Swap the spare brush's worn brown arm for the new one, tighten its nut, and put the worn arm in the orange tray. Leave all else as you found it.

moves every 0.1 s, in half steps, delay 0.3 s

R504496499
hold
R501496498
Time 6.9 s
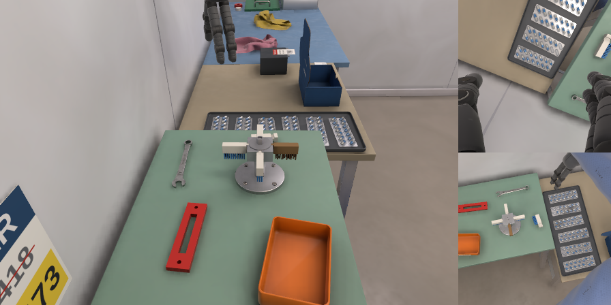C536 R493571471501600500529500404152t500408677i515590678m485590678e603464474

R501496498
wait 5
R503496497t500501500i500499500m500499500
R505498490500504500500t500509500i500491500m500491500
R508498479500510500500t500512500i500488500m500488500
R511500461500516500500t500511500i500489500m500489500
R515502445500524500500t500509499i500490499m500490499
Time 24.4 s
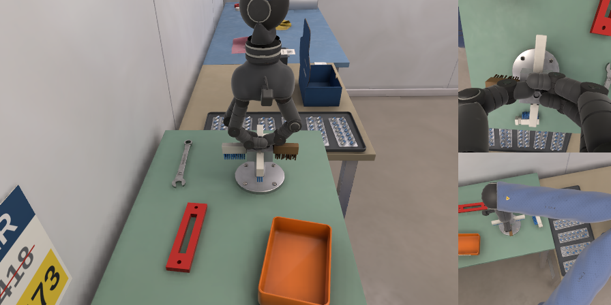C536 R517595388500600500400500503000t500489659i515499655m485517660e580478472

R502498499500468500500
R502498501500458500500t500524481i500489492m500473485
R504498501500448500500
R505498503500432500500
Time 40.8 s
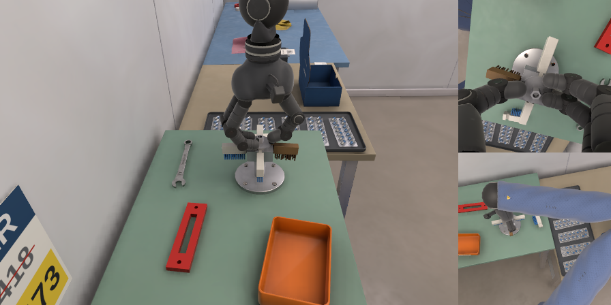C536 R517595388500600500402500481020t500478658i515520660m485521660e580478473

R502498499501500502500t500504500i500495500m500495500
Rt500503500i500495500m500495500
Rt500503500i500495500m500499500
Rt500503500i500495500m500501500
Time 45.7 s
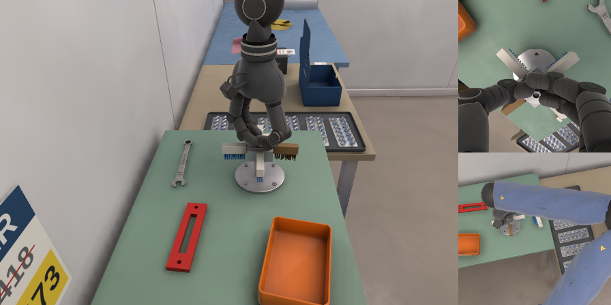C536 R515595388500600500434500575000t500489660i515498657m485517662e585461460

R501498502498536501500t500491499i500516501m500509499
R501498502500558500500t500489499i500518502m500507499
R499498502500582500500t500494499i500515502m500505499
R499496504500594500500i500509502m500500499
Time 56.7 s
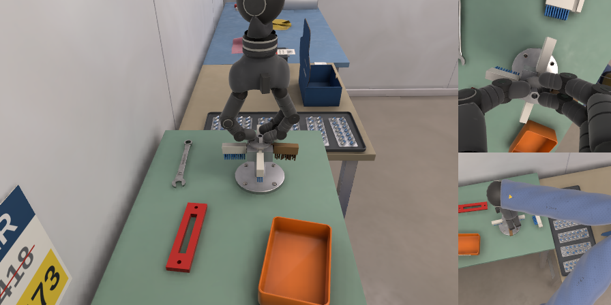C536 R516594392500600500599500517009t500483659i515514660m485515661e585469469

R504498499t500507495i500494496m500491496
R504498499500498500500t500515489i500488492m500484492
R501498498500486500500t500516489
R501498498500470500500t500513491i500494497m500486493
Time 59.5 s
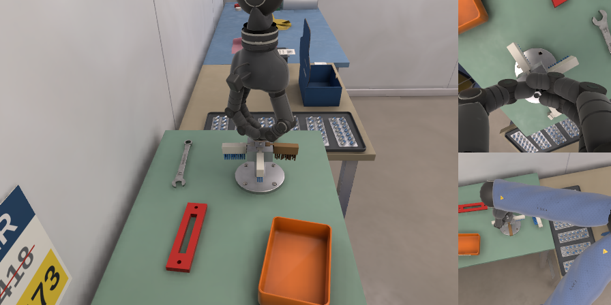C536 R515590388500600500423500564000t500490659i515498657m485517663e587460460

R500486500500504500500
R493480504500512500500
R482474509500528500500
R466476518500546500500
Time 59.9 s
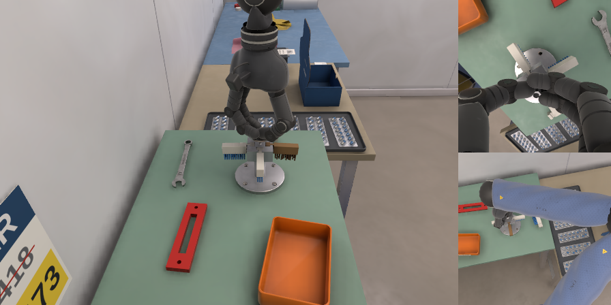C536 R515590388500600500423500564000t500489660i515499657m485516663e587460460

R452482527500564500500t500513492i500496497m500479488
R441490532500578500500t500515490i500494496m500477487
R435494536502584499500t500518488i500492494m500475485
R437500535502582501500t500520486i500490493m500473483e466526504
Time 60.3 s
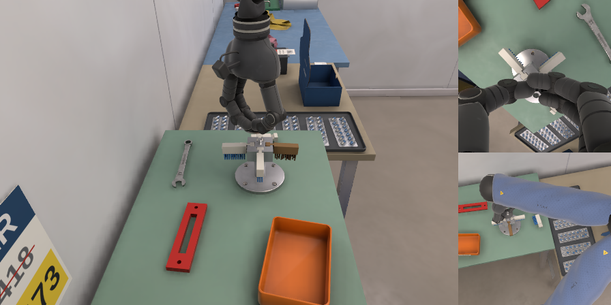C536 R511585390500600500437500578000t500489660i515499657m485516663e588459460

R441506532502580501500t500522483i500488491m500471481
R450524527501570502500t500524481i500487490m500469479
R463548521501554502500
R477574515501534502500i500487490
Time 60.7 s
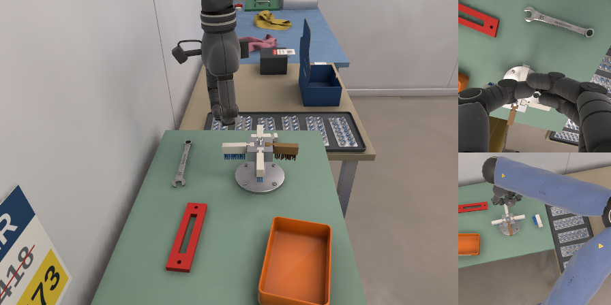C536 R497585397501600500491500600000t500489660i515499657m485517663e582463460

R490596507501516502500
R498604501501506502500e456556513
R504590499e462552511
R506570498
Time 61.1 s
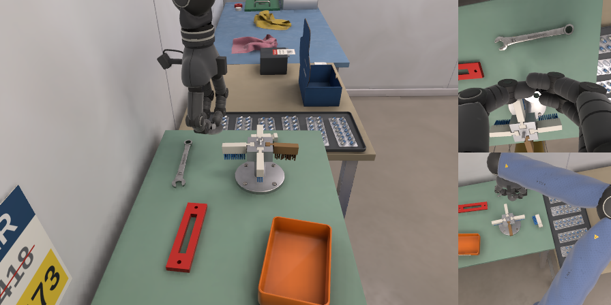C536 R489592402501600500528500596000t500489659i515499657m485517663e575470461

R506544498
R503522497
R503510497500500500500t500523482
Rt500521485i500490492m500472481
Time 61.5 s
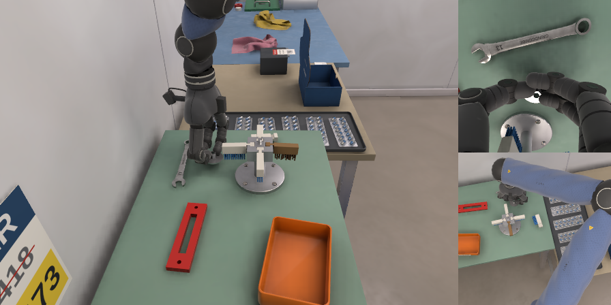C536 R488612402501600500533500594000t500489659i515498657m485517663e567479463

R502502499t500517488i500493494m500474484
Rt500518488i500492494m500473483
Rt500521485i500490492m500472481
Rt500523484i500488491m500470480
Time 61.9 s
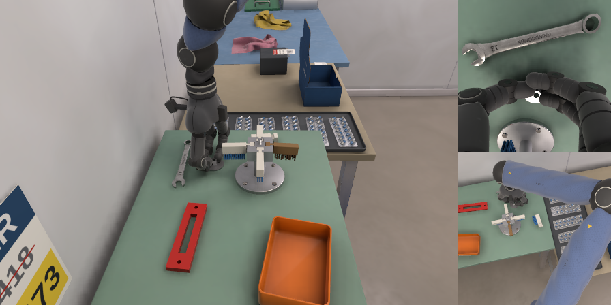C536 R488617402500600500533500594000t500489659i515498657m485517663e566481462

Rt500515491i500493495m500480489
Rt500502499i500499499m500496499
Rt500499500i500501500m500501500
Rt500497500i500503500m500503500
Rt500496500i500504500m500504501
Rt500494500i500509501m500507501
R503496497t500487499i500521502m500515499
R504492499t500488500i500521502m500516499
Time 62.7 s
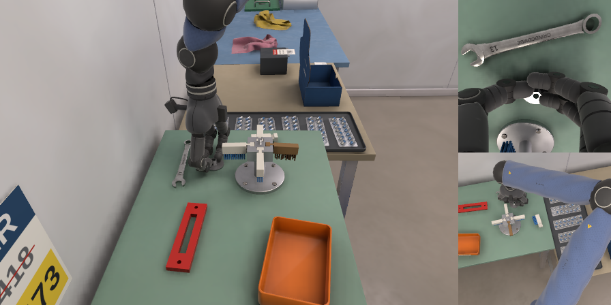C536 R488618402501600500533500594000t500487660i515500657m485517661e565481462

R502480499t500491500i500516502m500514499
R502462499t500497499m500502499
R503440497m500494500
R503416497m500491500
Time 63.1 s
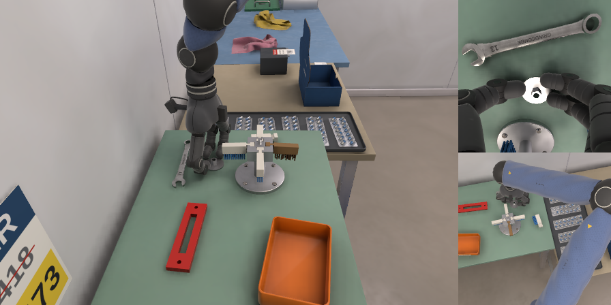C536 R488618402500600500533500594023t500476659i515516659m485528661e566481463

R505400496t500501500i500501500
R515394494500498500500e537464497
R534406488500494500500e540468503
R559428481500488500500e545474510
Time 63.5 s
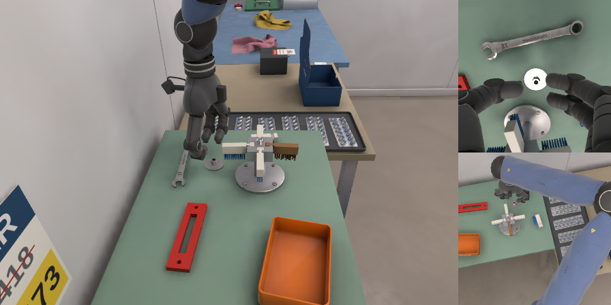C536 R488606402500600500533500594030t500473658i515524660m485528660e570475462

R584452473501484498500e545484520
R605478467501482498500e546496530
R616494464499480498500
R618504463499478498500
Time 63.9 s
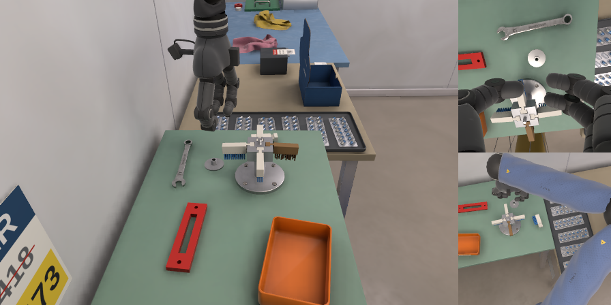C536 R497586400499600500527500596028t500474658i515524660m485525660e581467463

R606516465499480498500
R583534471499484498500
R559550481499490498500
R533558490
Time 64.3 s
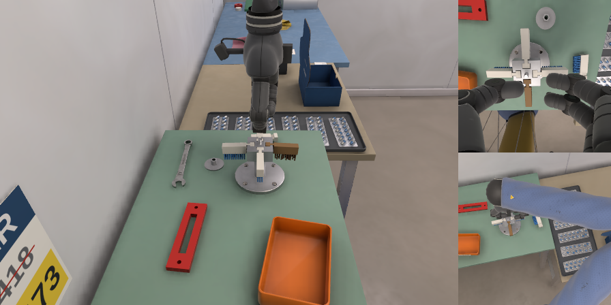C536 R520586393499600500513500599028t500474658i515524660m485525660e591467470

R513554496499498498500
R506542498
R503526497
R503514497
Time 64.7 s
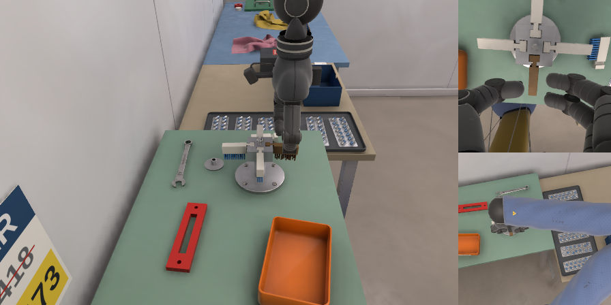C536 R530596390500600500507500600028t500474658i515524660m485525660e591470473

R502508499
R502502499
hold
hold
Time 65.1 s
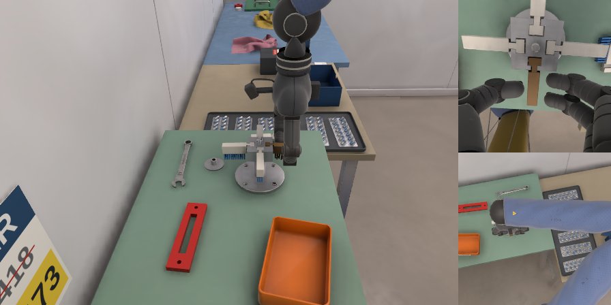C536 R530602390500600500507500600028t500474658i515524660m485525660e587473473

R503496497t500503500i500495500m500495500
R505496494
Rt500503500i500495500m500495500
Rt500503500i500495500m500495500
Rt500503500i500495500m500495500
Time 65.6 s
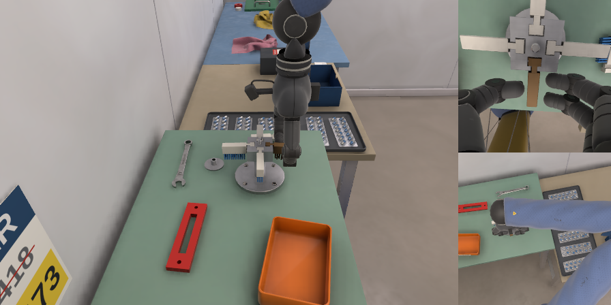C536 R530603390500600500507500600027t500475658i515524660m485524660e587473473

Rt500503500i500495500m500495500
Rt500504500i500495500m500495500
Rt500504500i500495500m500495500
Rt500499500i500501500m500498500
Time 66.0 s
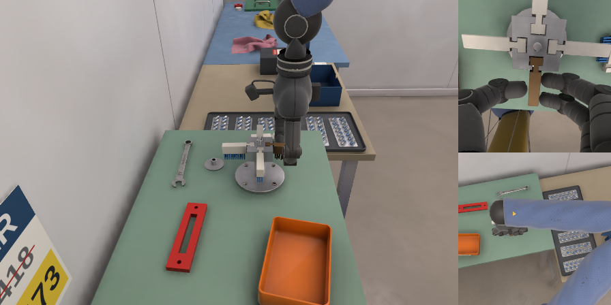C536 R530602389500600500506500600016t500479658i515517660m485518660e587473473

Rt500504497i500496497m500496497
Rt500510494i500492495m500492495
Rt500515491i500488493m500489493
R502494499t500513493m500490495
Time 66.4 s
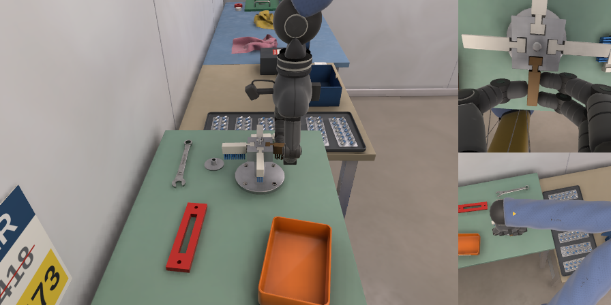C536 R530602389500600500507500600011t500481659i515514661m485514661e587473473

R502488499t500513493i500488494m500489494
R501480498
R503474497
R501462498501502502500
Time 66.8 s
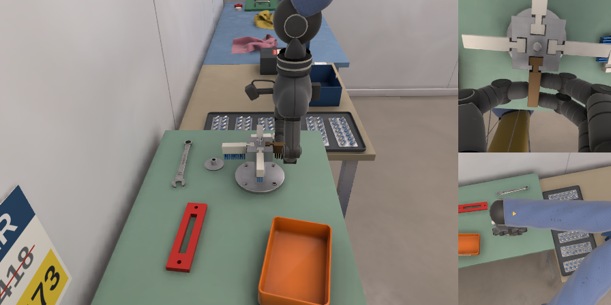C536 R530602390500600500506500600008t500482657i515513659m485513659e587473473

R501452496500506500500
R498448492500518500500e513490500
R492454488500532500500
R484466480500552500500
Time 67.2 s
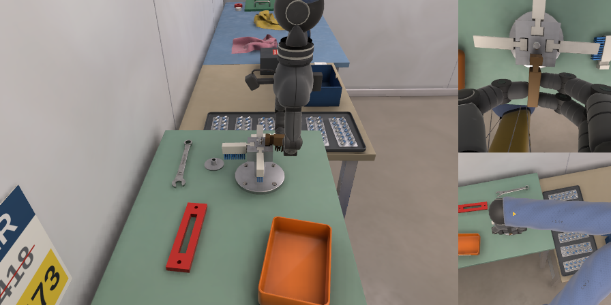C536 R530596389499600500507500600008t500483657i515513659m485513659e590471473

R478478473499570498500
R474488470499580498500
R472494469500584500500
R474496468500586500500
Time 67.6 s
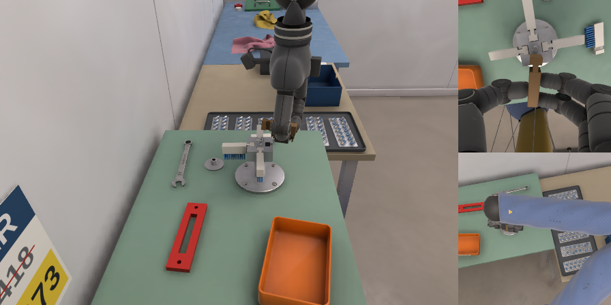C536 R528588386500600500536500593008t500483657i515513659m485513659e591467471

R474496468500588500500
R474498468500588500500e465508479
R474498468500586500500e463512482
R472498469500588500500
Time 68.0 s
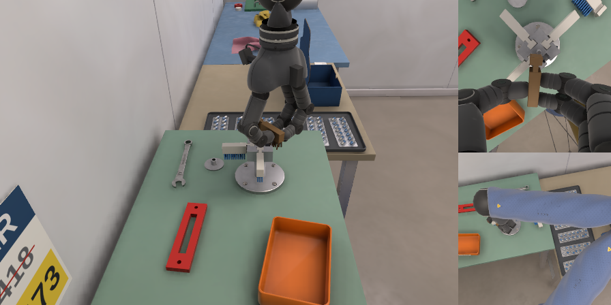C536 R521587380500600500584500555008t500483657i515513659m485513659e585465464

R472496469499588502500
R474496468499586502500
R474496468500588500500
R473496466500590500500
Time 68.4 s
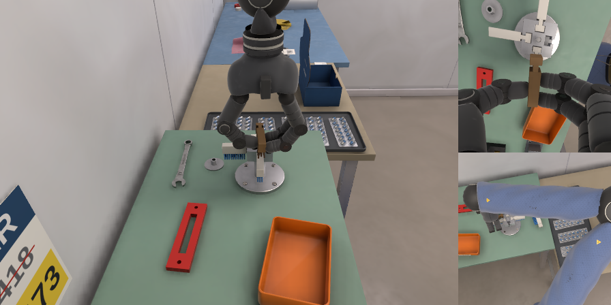C536 R515588373500600500600500494008t500483657i515513659m485513659e577465458

R471498467500588500500e465514481
R472496469498586501500
R473498471498588501500
R476502469498584501500
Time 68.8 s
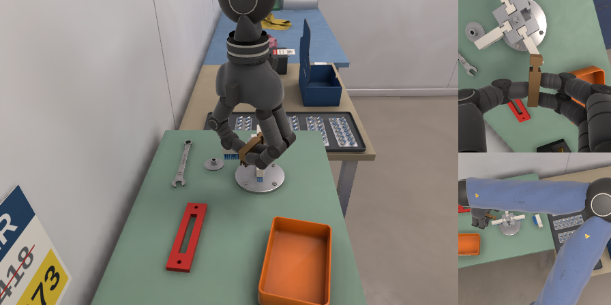C536 R509587367500600501577501436008t500483657i515513659m485513659e571465452

R476510469500578500500
R480532475500566500500
R486556481500548500500e456540492
R493582492498528501500
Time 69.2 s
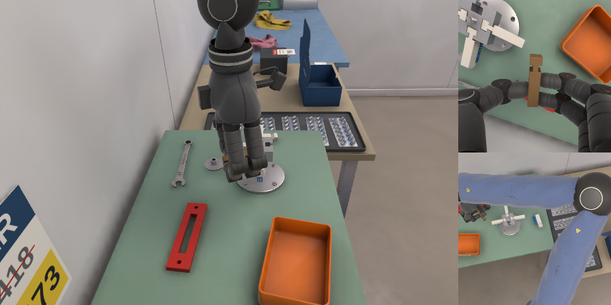C536 R503588360500600500525500403008t500483657i515513659m485513659e565467447

R499592498499512502500
R502586499501504502500
R503568497
R503542497
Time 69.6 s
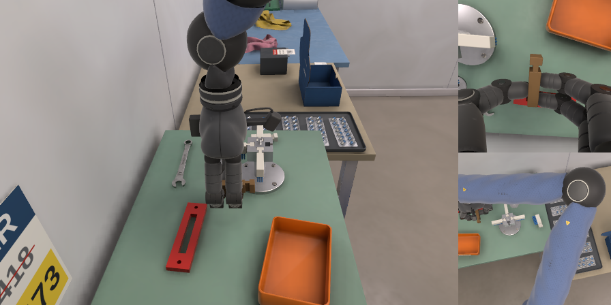C536 R500602357501600500494500400008t500483657i515513659m485513659e556473444

R504522501
R504510501
R502506499
hold
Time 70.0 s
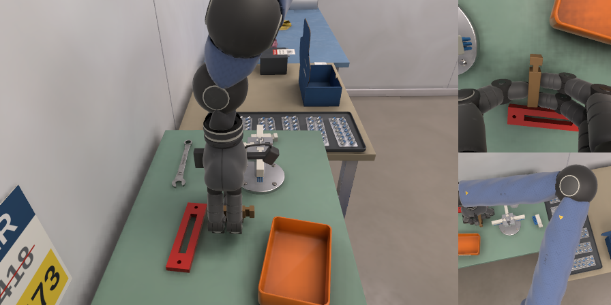C536 R500615357500600501494501400008t500483657i515513659m485513659e550479442

hold
hold
Rt500506497i500494497m500494498
Rt500500501i500499500m500499500
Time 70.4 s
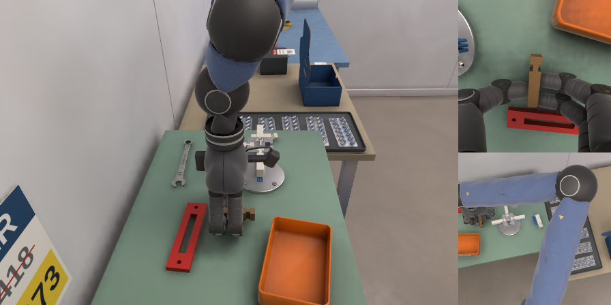C536 R500616357500600500494500400008t500483657i515513659m485513659e549480442

Rt500499500i500501500m500501500
Rt500498500i500503500m500503500
Rt500497500i500504500m500504500
Rt500492501i500510500m500510500
R504488499t500483501i500518501m500518501
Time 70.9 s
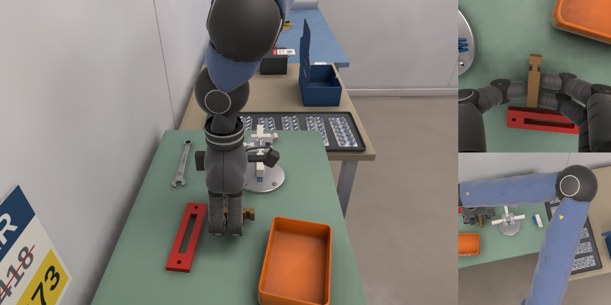C536 R500616357500600500494500400010t500481658i515514660m485513659e549480442

R504478499t500483507i500523511m500524512
R504464499t500479517i500525518m500526519
R501450498t500484517e514490511
R501426498t500489511i500510508
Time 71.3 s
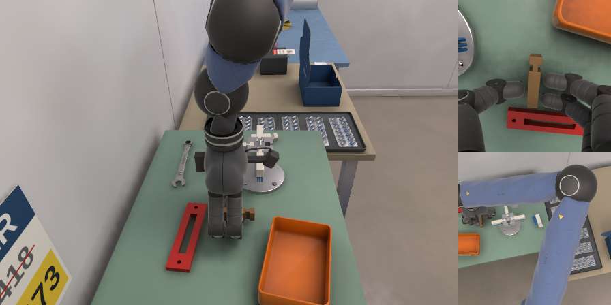C536 R500616357500600500494500400028t500473658i515523660m485523659e549480442

R502408499m500502502
R503392497
R503388497
R503394497
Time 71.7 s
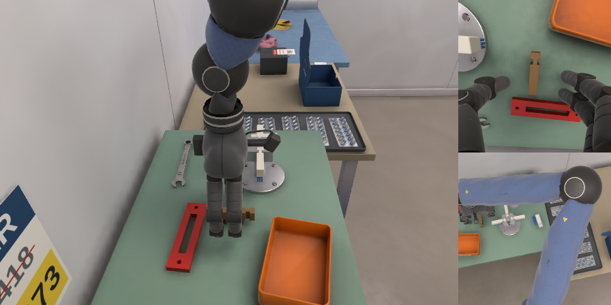C536 R500608357500600500494500400074t500452675i515548677m485548677e553476444

R504406499e529470500
R502434499e516482499
R499456498e510488499
R501480498e503494497
